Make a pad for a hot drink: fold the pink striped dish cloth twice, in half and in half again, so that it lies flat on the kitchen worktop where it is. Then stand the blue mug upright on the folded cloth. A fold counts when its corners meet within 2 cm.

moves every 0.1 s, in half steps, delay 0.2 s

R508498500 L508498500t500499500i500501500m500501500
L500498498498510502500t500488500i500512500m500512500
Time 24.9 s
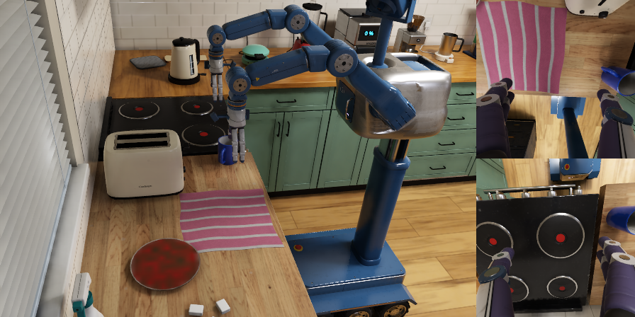C533 R480682664500600500518500402126t500425646i512574647m488574647e563606679 L500682553500600500482500598126t500575645i512426647m488426647e584606569

R504498501 L493508495495526503500
L486516493491542506500t500489500i500511500m500511500
L482520490487554507500t500492499i500511499m500511499
L481522488485562507500t500494500i500511500m500511500
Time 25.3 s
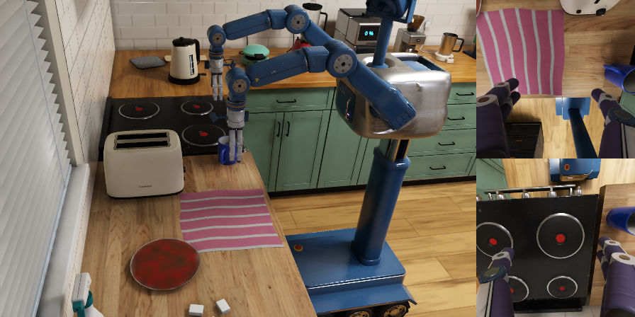C533 R480682664500600500518500402126t500425646i512574647m488574647e563606679 L498683552498600498494502600110t500565646i512437647m488437647e583606569

L481522486486566509500t500494500i500511500m500511500
L479522486486568509500t500494500i500512500m500512500
L479522486486564509500t500493500i500512500m500512500
L479522486486566509500t500492500i500512500m500512500
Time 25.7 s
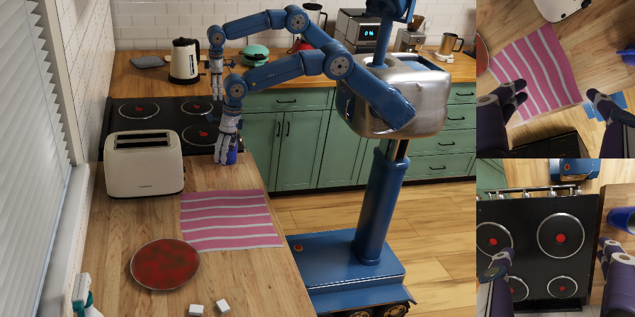C533 R480682664500600500518500402126t500425646i512574647m488574647e563606679 L493688549490599491538512592091t500557646i512449647m488449647e581608569

L481522486486566509500t500492500i500512500m500512500
L480524484486566509500t500491500i500511500m500511500
L480526484486566509500t500491500i500505500m500505500
L481526486483566506500t500491500i500505500m500505500
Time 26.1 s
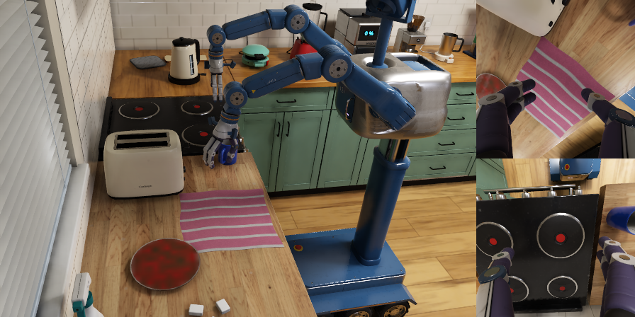C533 R480682664500600500518500402126t500425646i512574647m488574647e563606679 L487693546480597487574524563068t500548646i512463647m488463647e580610568

L481526488474564503500t500489500
L481526488470562502500t500497499i500504499m500504499
L482528490468560503500t500487498i500512498m500512498
L481528488467560501500t500495499i500503499m500503499
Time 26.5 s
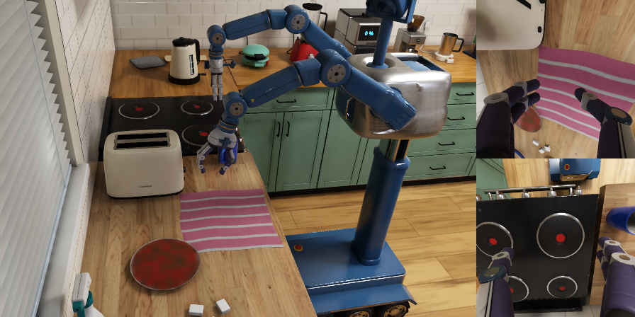C533 R480682664500600500518500402126t500425646i512574647m488574647e563606679 L481699543470594485593532519051t500537646i512468647m488468647e578613566

L483530487467558501500t500485497i500509498m500509498
L483534485467560501500t500501501i500494501m500494501
L480536484468560503500t500503501
L478536484468560503500
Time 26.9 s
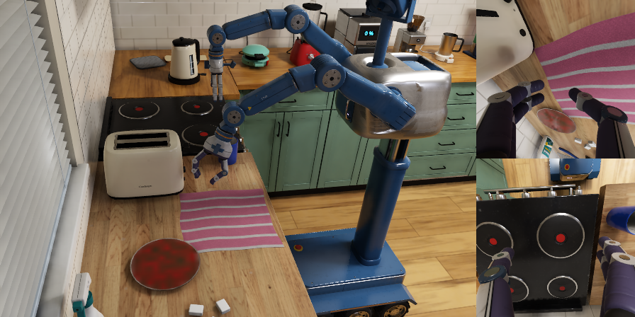C533 R480682664500600500518500402126t500425646i512574647m488574647e563606679 L476705540462590478590531470033t500527644i512476645m488476645e576617567

L481534486468558503500
L483532487470554502500
L485534487474548501500
L487540488482534500500
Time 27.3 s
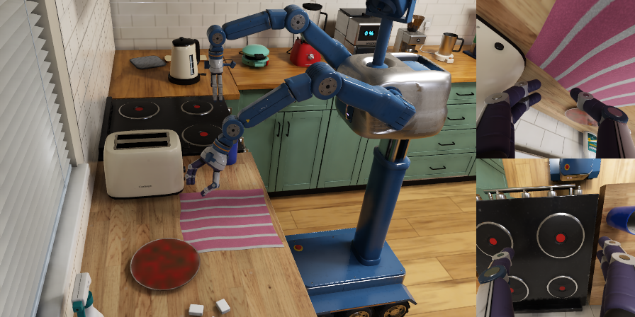C533 R480682664500600500518500402126t500425646i512574647m488574647e563606679 L470713536452585477568520429045t500532645i512469646m488469646e573623565

L492548489491514498500
L497540495
L506520499
hold
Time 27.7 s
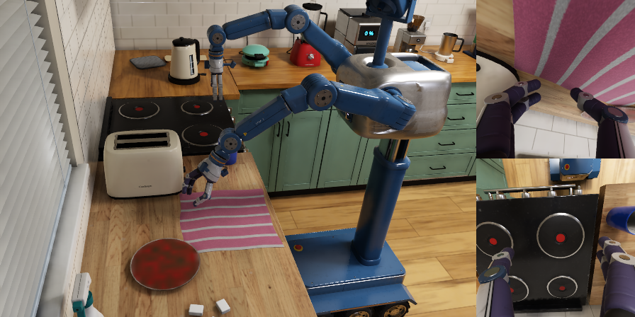C533 R480682664500600500518500402126t500425646i512574647m488574647e563606679 L465722534448583478553511416045t500532645i512469646m488469646e570632563

hold
hold
hold
hold
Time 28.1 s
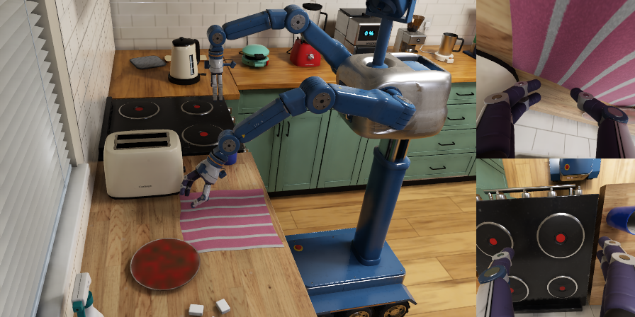C533 R480682664500600500518500402126t500425646i512574647m488574647e563606679 L464722534447582478553511416045t500532645i512469646m488469646e569634562

hold
L521508502
hold
hold
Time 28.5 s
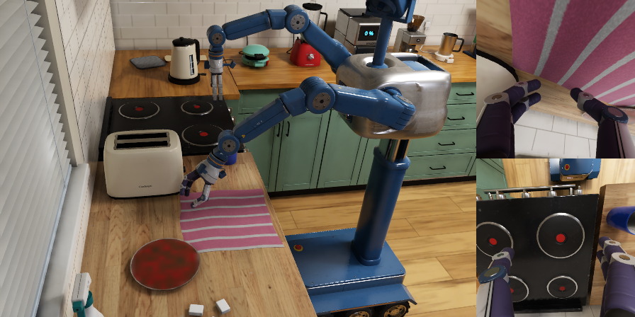C533 R480682664500600500518500402126t500425646i512574647m488574647e563606679 L464722534447582478553511416045t500532645i512469646m488469646e569634562

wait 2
L519516502
L517520503501500496500
L516522501
L516522501
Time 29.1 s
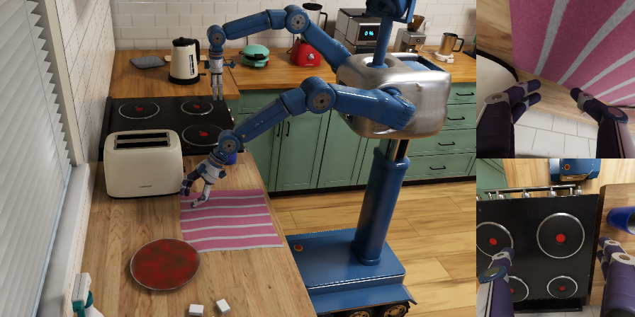C533 R480682664500600500518500402126t500425646i512574647m488574647e563606679 L464722533447582478553511416045t500532645i512469646m488469646e569634562

L521526502
L521526502501500494500
L521528502
L523530501
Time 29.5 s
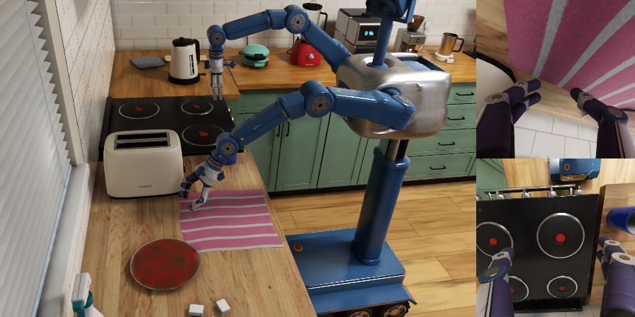C533 R480682664500600500518500402126t500425646i512574647m488574647e563606679 L463725533447582479553512416045t500532645i512469646m488469646e569637562

L527534503
L532534506
L534536507
L534534507
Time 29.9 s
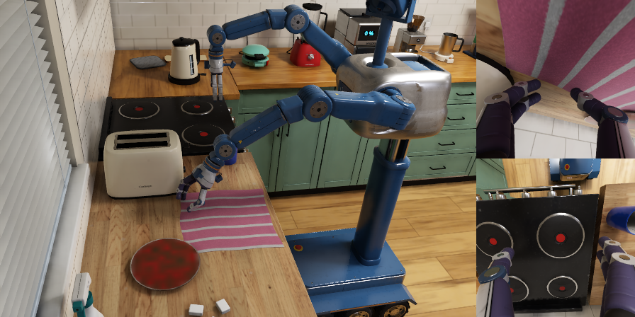C533 R480682664500600500518500402126t500425646i512574647m488574647e563606679 L461726532447582479552512416045t500532645i512469646m488469646e568641562

L536534505
L536524507
hold
hold
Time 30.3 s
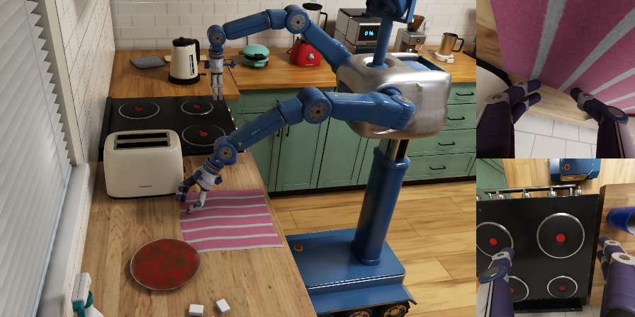C533 R480682664500600500518500402126t500425646i512574647m488574647e563606679 L461728532447582478552512416045t500532645i512469646m488469646e567643562

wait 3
L536528505
L536530505
hold
hold
Lt500495500i500506500m500506500
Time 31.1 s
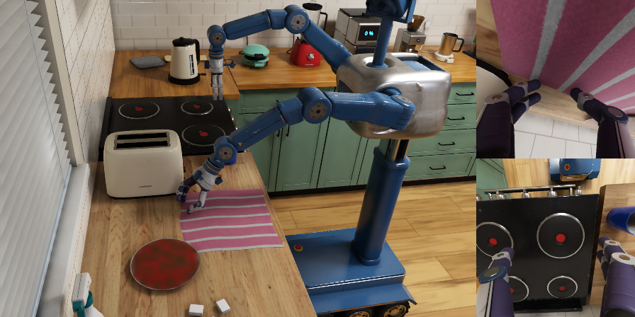C533 R480682664500600500518500402126t500425646i512574647m488574647e563606679 L461728532447582478552512416045t500531645i512469646m488469646e567643562

L535530503502500491500t500489500i500512500m500512500
L537528501505500493500
L539528500505502495500t500499500i500501500m500501500
L541528500505502495500t500494499i500506499m500505499
L538526498505504495500t500489496i500510497m500508497
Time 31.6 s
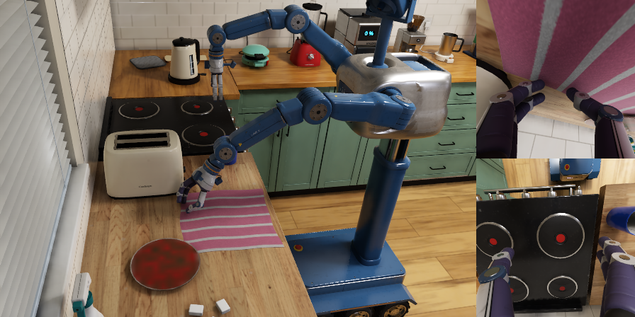C533 R480682664500600500518500402126t500425646i512574647m488574647e563606679 L461728532446582480552513416027t500522645i512477647m488479646e568642561

L536526499505504497500t500487496i500512497m500511497
L535526499t500490497i500510498
L535526499503500495500t500494499i500507499m500506499
L533526503503500493500t500508504i500496503m500495503
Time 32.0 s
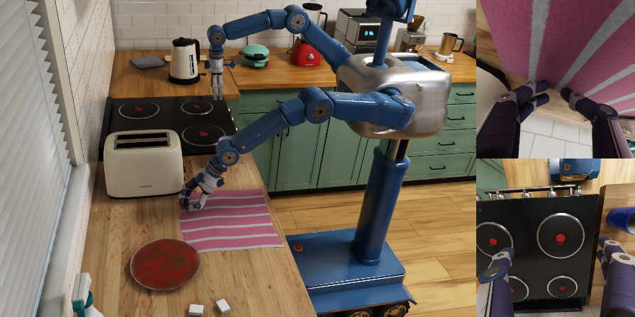C533 R480682664500600500518500402126t500425646i512574647m488574647e563606679 L462728530444581483549516415009t500512642i512485644m488486644e569641558

Li500494503
Li500492503
Li500492503
Lt500507501i500487502m500494500
